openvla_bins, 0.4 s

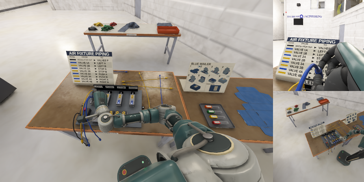R -274 34 571, -66 -5 75, 10 -99 2, 1, tips 17 35 106, 18 59 108, 6 44 67, -10 40 60, -19 36 57. Base. Head -23 50. Camera 1561, 0 -63 -77

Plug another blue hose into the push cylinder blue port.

141 140 164 77 125 126 0 128 128 128 128 128 128 128 128 128 128 128 128 128 128 128 128 128 128 128 128
